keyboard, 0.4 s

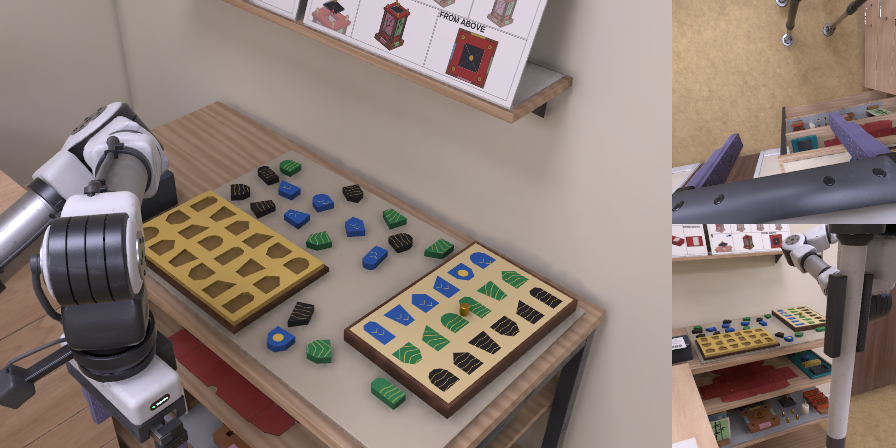R -179 604 453, 0 100 0, -72 0 69, 110. Base. Camera 1722, 0 61 79, 100 -1 0

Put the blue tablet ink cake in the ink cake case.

B 116 13 5.8
